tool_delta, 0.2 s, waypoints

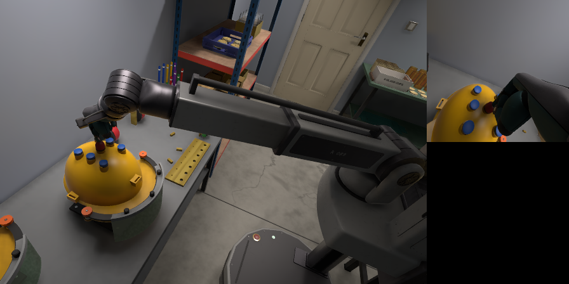R -228 464 489, -1 100 0, -75 -1 67, 0, tips 21 45 80, 18 50 119, 6 36 87, -9 32 78, -20 32 71. Base. Camera 782, 12 65 75, 98 -18 0

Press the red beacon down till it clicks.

R500500505t500500500i500500500m500500500r500500500l501500501 B500500500
